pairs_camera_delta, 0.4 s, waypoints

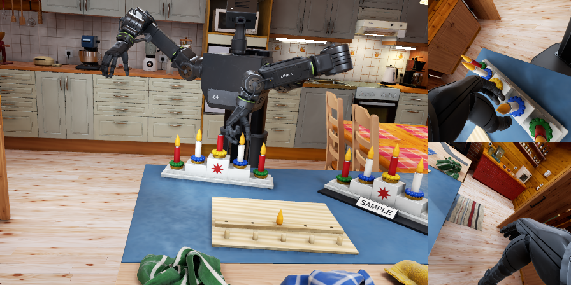R -344 -247 1355, -7 96 27, -42 21 -88, 81, tips 13 -10 103, 18 89 104, 3 90 105, -11 90 102, -24 88 86. L 93 -11 1290, 30 94 15, 91 -24 -32, 29, tips 12 -18 104, 20 -60 105, 5 -60 105, -8 -34 54, -18 -33 50. Base. Camera 480, 7 -96 -26

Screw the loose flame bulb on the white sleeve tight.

R: position x=+0 y=+0 z=+0 rotation rx=+0.0 ry=+0.0 rz=+0.1 | L: position x=+2 y=+0 z=-2 rotation rx=+4.5 ry=-62.6 rz=-16.8 grip=+1 thumb thumb_x=+0 thumb_y=+0 thumb_z=+0 index index_x=+0 index_y=+0 index_z=+0 middle middle_x=+0 middle_y=+0 middle_z=+0 ring ring_x=+0 ring_y=+0 ring_z=+1 little little_x=+0 little_y=+0 little_z=+0 | base forward=+0 left=+0 turn_left=+0.0
